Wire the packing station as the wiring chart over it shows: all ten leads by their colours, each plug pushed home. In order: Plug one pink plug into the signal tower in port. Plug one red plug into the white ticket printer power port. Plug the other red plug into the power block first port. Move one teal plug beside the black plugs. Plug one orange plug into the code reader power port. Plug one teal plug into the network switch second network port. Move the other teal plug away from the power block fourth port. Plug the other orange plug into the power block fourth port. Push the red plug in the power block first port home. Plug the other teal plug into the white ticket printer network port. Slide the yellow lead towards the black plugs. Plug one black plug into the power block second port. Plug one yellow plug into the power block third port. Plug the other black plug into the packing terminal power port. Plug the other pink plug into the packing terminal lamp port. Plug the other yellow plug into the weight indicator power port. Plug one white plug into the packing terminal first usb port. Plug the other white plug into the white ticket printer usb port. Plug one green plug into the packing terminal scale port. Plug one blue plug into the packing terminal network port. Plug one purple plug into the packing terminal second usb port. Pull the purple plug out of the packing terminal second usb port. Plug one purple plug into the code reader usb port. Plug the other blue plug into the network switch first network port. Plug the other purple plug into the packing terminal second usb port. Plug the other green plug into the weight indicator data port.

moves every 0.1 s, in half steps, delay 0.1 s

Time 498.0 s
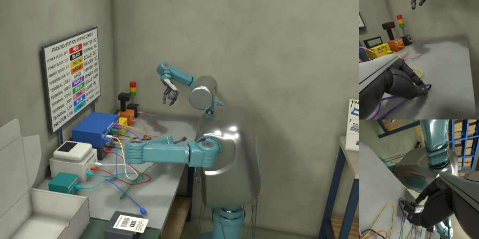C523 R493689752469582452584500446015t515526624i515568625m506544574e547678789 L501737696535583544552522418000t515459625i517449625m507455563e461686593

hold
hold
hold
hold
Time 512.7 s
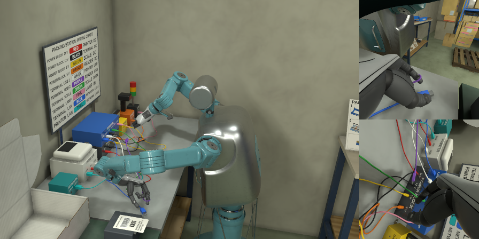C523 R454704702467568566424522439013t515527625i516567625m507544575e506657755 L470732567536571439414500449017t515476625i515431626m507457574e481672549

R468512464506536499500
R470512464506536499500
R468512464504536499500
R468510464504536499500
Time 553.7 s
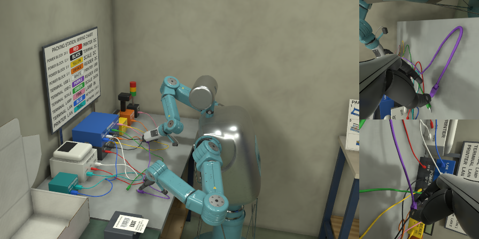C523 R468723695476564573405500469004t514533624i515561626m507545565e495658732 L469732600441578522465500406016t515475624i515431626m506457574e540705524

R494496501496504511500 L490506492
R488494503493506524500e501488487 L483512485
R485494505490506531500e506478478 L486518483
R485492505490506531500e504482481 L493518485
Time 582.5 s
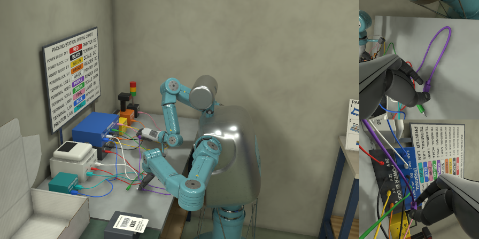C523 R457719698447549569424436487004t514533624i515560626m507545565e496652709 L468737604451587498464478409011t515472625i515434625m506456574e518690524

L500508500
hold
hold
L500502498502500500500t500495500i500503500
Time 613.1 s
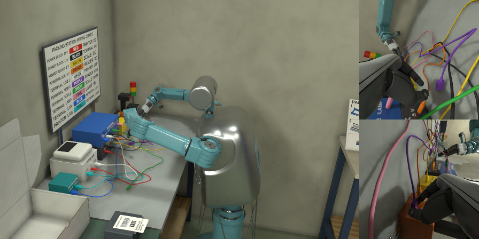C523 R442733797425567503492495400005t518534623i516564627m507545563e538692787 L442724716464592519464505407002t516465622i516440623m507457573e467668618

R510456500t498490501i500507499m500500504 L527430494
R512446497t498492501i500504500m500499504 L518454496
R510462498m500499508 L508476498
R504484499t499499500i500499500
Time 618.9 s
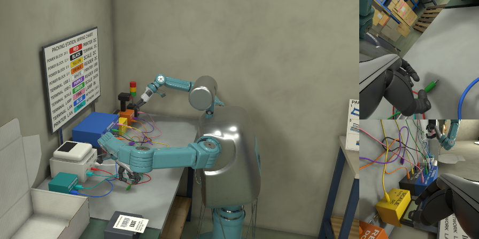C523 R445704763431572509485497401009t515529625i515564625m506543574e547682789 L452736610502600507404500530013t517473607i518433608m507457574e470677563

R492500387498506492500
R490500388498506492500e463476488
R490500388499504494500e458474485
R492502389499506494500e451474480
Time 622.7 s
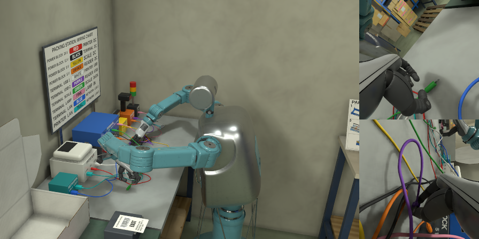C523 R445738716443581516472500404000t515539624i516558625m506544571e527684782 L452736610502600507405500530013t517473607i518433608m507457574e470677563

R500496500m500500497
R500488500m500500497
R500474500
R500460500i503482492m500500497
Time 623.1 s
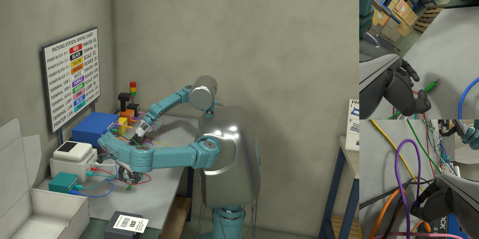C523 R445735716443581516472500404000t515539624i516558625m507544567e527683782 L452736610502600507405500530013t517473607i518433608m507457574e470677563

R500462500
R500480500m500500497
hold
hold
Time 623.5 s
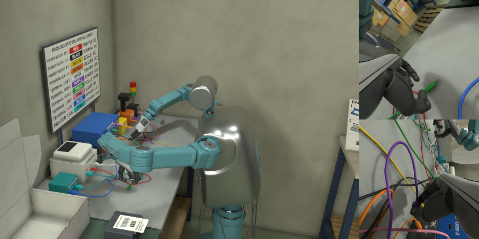C523 R445730716443581516472500404000t515539624i516557625m507544564e527681782 L452736610502600507405500530013t517473607i518433608m507457574e470677563

Ri503482493m500501499
hold
R502498500502500500500
R502494498508500498500
R501486496516500499500
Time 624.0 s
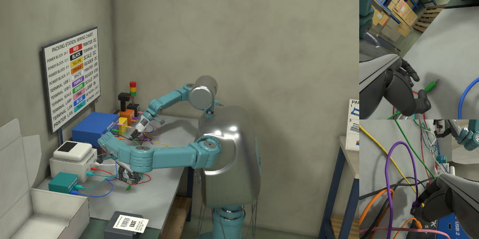C523 R446730716444581517472501404000t515539624i516557625m507545563e527681781 L452736610502600507405500530013t517473607i518433608m507457574e470677563

R503478493526498498500e478466482
R507474492533498499500e472458475
R506472490536498498500e469456472
R506470490538496498500e466458466
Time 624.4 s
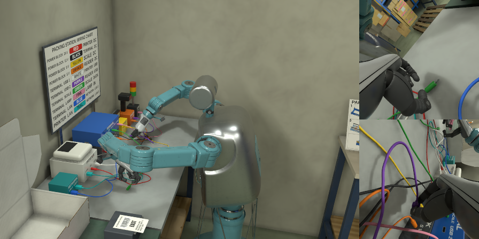C523 R446725715444576532474520406000t515539624i516557625m507545563e521673777 L452736610502600507405500530013t517473607i518433608m507457574e470677563

R506468490538496496500e467452462
R506472490538496496500
R504472491538496498500
R503474493538494498500
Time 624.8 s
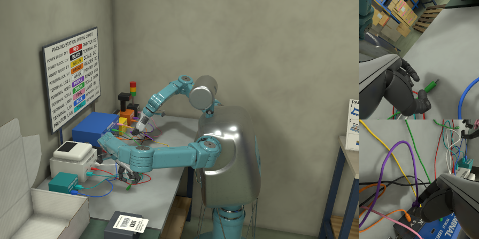C523 R447720714444568548477543413000t515539624i516557625m507545563e516666771 L452736610502600507405500530013t517473607i518433608m507457574e470677563

R501478494538494496500
R496482493538494496500
R492484493538494496500
R491486496538492496500
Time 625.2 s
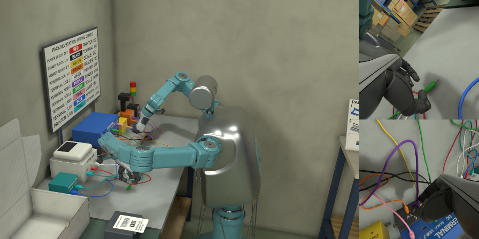C523 R447714713443553563482566427000t515539624i516557625m507545563e510658761 L452736610502600506405500530013t517473607i518433608m507457574e470677563

R491488496538492496500e478472447
R491488496538492496500e481474449
R491488496538492496500e482476447
R491488496538490496500e486480452
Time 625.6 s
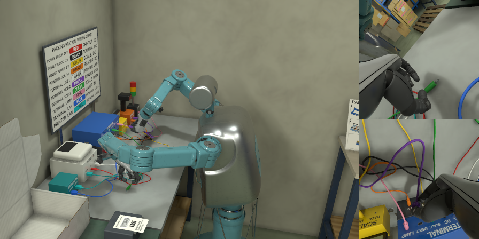C523 R445710713440534573488586451000t515539624i516557625m507545563e504652747 L452736610502600507405500530013t517473607i518433608m507457574e470677564

R491488498536490494500e486486452
R491486498536490494500e486490456
R491486498538492494500
R489490498536492494500
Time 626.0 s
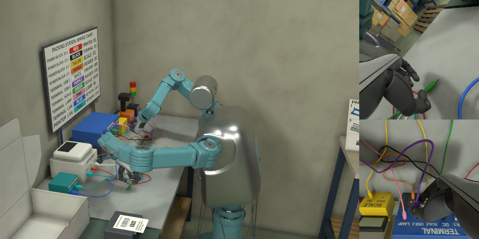C523 R443707712436518575494596472000t515539624i516557625m507545563e502650740 L452736610502600507405500530013t517473607i518433608m507457574e470677564

R485496499534492495500
R480510500527492494500t503518493
R468526503518494496500
R460536505510496498500e475540489
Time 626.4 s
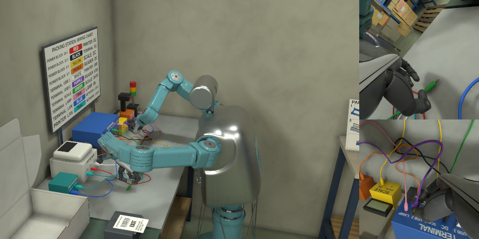C523 R439707712432502573500600497000t515539624i516557625m507545563e498651731 L452736610502600507405500530013t517473607i518433608m507457574e470677564

R460538506e476548501
R470532504e482538504
R480520502e489530504
R490508500
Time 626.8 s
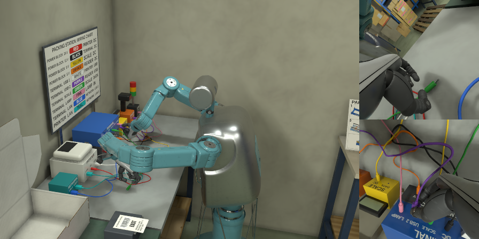C523 R432713713431500573501600500000t515539624i516557625m507545563e495658731 L452736610502600506405500530013t517473607i518433608m507457574e470677563

hold
hold
hold
hold
R495496503488500492500
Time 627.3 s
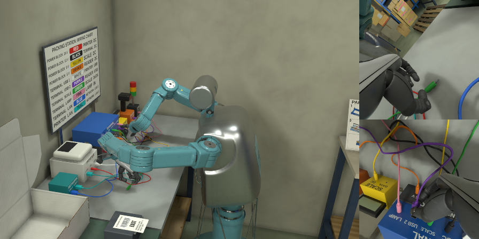C523 R431714713431500572500600500000t515539624i516557625m507545563e494660731 L452736610502600507405500530013t517473607i518433608m507457574e470677564

R489496506481500486500
R487496507486500491500
R488500503
R492500502
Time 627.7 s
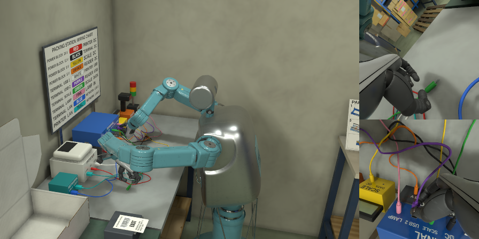C523 R429714714431511572507599491000t515539624i516557625m507545563e495660734 L452736610502600507405500530013t517473607i518433608m507457574e470677564

R494500501500500500500
R494500501
R494500501
R494500501
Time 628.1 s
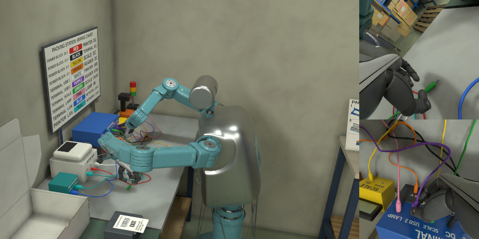C523 R428714714431512572507599490000t515539624i516557625m507545563e494661734 L452736610502600507405500530013t517473607i518433608m507457574e470677564

R492500502
hold
hold
hold
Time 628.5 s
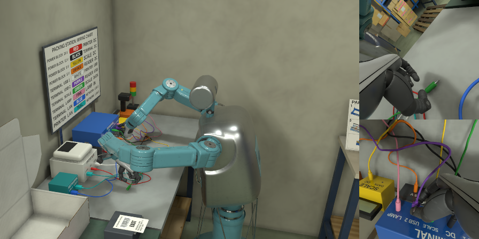C523 R427714714431512572507599490000t516539624i516557625m507545563e494661734 L452736610502600507405500530013t517473607i518433608m507457574e470677563

R498500502502500500500
R502500502504500501500
R502500502506500501500
R502500500506500501500
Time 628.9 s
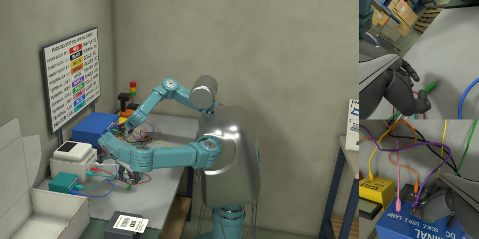C523 R427714714431510572507599492000t515539624i516557625m507545563e494661733 L452736610502600507405500530013t517473607i518433608m507457574e470677564

R500498500504500501500
R496500501
R494500501
R492500502
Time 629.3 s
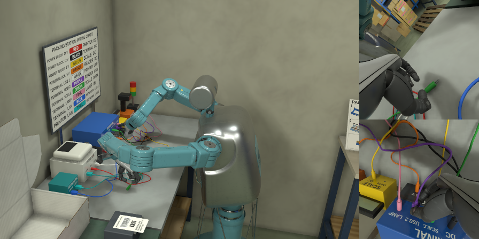C523 R427714715431508572506600495000t516539624i516557625m507545563e494661733 L452736610502600507405500530013t517473607i518433608m507457574e470677564

hold
hold
R496500501
hold
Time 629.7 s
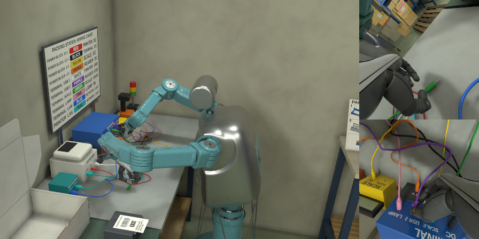C523 R427714715431508572507600495000t516539624i516557625m507545563e494661733 L452736610502600507405500530013t517473607i518433608m507457574e470677564

Rt502522491i504478490
R492500502500500498500t504534482i507467481
R491498504499500496500t505537480i508464479
R489500504499500494500t505536479i507464478
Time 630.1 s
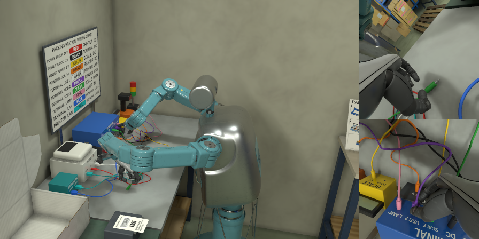C523 R427714714431509572507600495000t516539624i517557625m507545563e494661732 L452736610502600507405500530013t517473607i518433608m507457574e470677564

R485500505
R483500506499500496500t505536479
R483498506499500494500
R481498508499500494500
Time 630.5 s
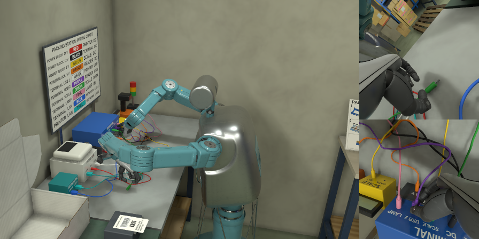C523 R426714715432512572511599494000t517541623i516558625m507545563e493662732 L452736610502600507405500530013t517473607i518433608m507457574e470677564

R479498509499500496500
R481500508
hold
hold
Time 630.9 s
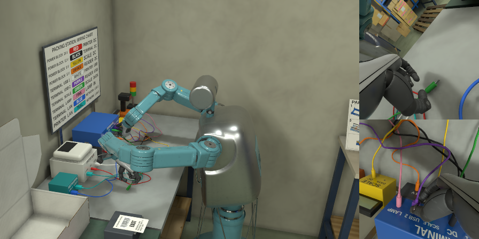C523 R425714715432515572515599493000t518541623i516558625m507545563e493662731 L452736610502600507405500530013t517473607i518433608m507457574e470677564

R489500506t503534481
R493500506t501525488i505473486m500500502
R497500505t499504497i502492496m500500504
R499500504t498489501i499506500m500497508
Rt498486501i499508500m499499509
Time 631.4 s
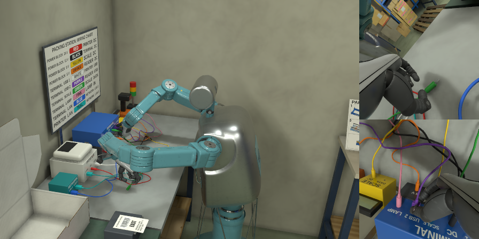C523 R425714715432514572514599494000t517539623i517559625m507545566e493662732 L452736610502600507404500530013t517473607i518433608m507457574e470677563

R500500502t497486502i498509501m499500508
R507500492t499493501i499505501m499501506
R515500484t500499500i500501500m500501504
R525500474i500499500
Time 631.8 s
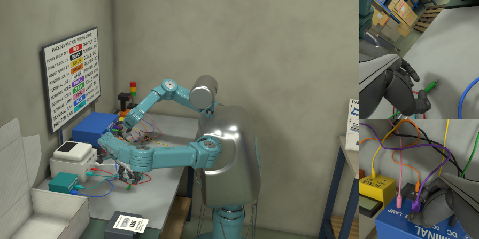C523 R425714714432514572514599493015t515526625i515568626m506543576e493662732 L452736610502600507405500530013t517473607i518433608m507457574e470677564

R533496470
R539488473m500500499
R542478479m500500499
R542460485m500500499
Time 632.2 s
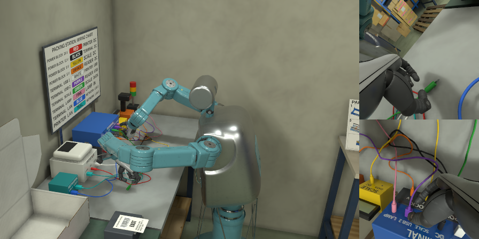C523 R433712709432514572514599494013t515527624i515567626m506544577e494660731 L452736610502600507405500530013t517473607i518433608m507457574e470677564

R537450490m500500498
R522464495e515472505
hold
R500500500m500499499
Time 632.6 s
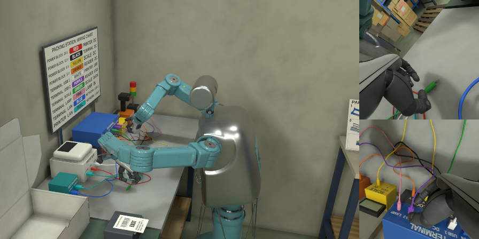C523 R439704707432514572514599493013t515527624i515566626m506544575e497654732 L452736610502600507405500530013t517473607i518433608m507457574e470677563

hold
L500502500
L500518500500502498500
L502534500
L502536500
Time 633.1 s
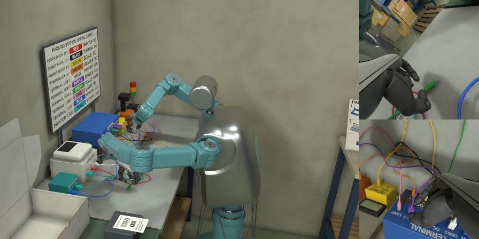C523 R439704707432514572514599493013t515527624i515566626m506543574e497654731 L452738610503600506405501530013t517473607i518433608m507457574e470679564

L500526498
L500514500
L500508500
hold
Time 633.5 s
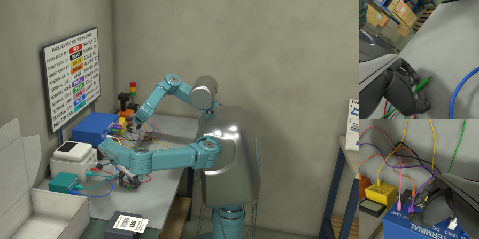C523 R439704707432514572514599493013t515527624i515566626m506543574e497654731 L452743610503600506405501530013t517473607i518433608m507457574e469681564

hold
Lt501497500i500503500
Lt500495500i500505500
hold
Lt500497500i500505500
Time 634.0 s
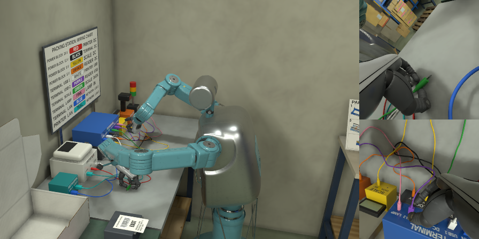C523 R439704707432514572514599493013t515527624i515566626m506543574e497654731 L452743610503600506405501531009t517470607i518436608m507457574e469681564

Li501505500
Lt501498500i501505500
Lt500498500i500505500
Lt500499500i500501500
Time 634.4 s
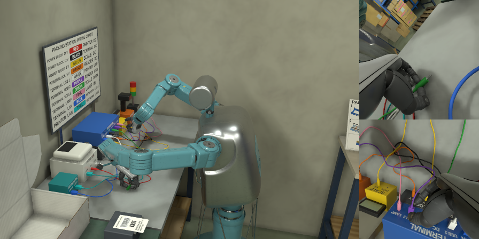C523 R439704707432514572514599493013t515527624i515566626m506543574e497654731 L452743610503600506405501531002t518467607i519442608m507457574e469681564

Lt500499498i500502498
Lt501496497i501504497m500500497
Lt501494496i501506496
L500494500i501505498m500500497
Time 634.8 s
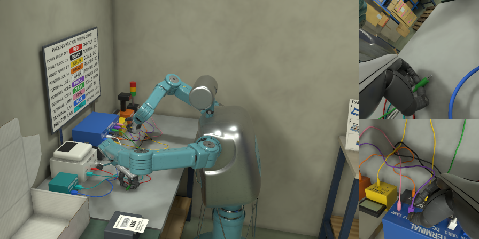C523 R439704707432514572514599493013t515527624i515566626m506543574e497654731 L452743610503600506405501530001t518466606i519444607m507457572e469681564

L500484500t500494498i501506498m500500497
L500468500m500500497
L500460502t500494497i501507497m500500497
L500472502t501493497m500500497
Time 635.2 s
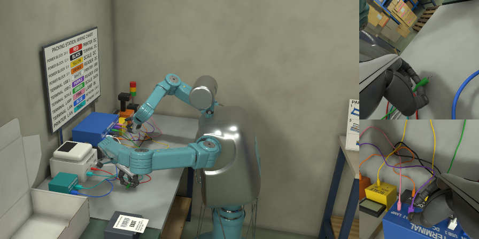C523 R439704707432514572514599493013t515527624i515566626m506543574e497654731 L452740610503600506405501530000t518466606i519444607m507457569e470679564

L500490500
Lm500500497
hold
R500498500498500498500
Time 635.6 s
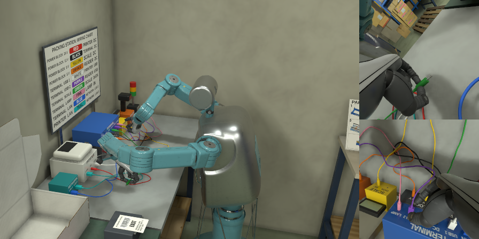C523 R439704707432514572514599493013t515527624i515566626m506543574e497654731 L452736610503600506405501531000t518466606i519444607m507457566e470678564

R506490501491502498500 Lm500499498
R515480501485504497500 L502498502
R519472502481506496500 L510488508500502500500
R521468504476506493500 L522474518500506500500
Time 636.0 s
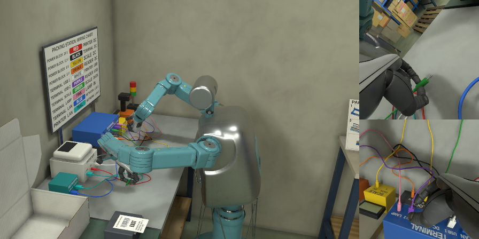C523 R440702707433519572515598488013t515527624i515566626m506543574e498653733 L453736610503600506405501531001t518466606i519444607m507456563e470678564

R526464507472508492500 L537460537500512500500
R531458510467508491500 L545454556498518500500
R530462518463510490500 L547460578498524500500e484456561
R530470526463510490500 L543470593500528500500e481452584
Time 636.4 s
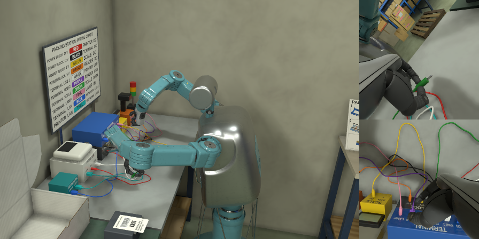C523 R446695708438537569519592467013t515527624i515566626m506543574e502651742 L459729617503600506408500538001t518466606i519444607m507456563e469674567

R528478537463510490500 L535480605500530500500e479466603
R528486543463510490500 L527490609500532500500e480486615
R527490549463510490500 L514504612500532500500e490486623
R529490551463510490500 L501514610500532500500e500490631
